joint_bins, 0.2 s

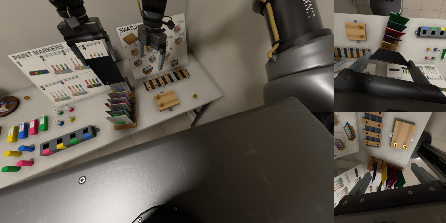R joints 112 16 -107 89 -68 32 47, 535 -76 1070, -13 22 -97, -86 -51 0, 110. L joints 125 7 -123 83 -71 47 -24, 536 120 1125, -17 1 -99, 7 100 0, 99. Torso joints 755. Base. Head -18 65. Camera 108 -18 1429, 41 -13 -90, -30 -95 0

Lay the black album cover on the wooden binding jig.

110 142 155 148 145 110 187 255 127 125 118 113 129 162 159 217 128 128 128 128 128 128
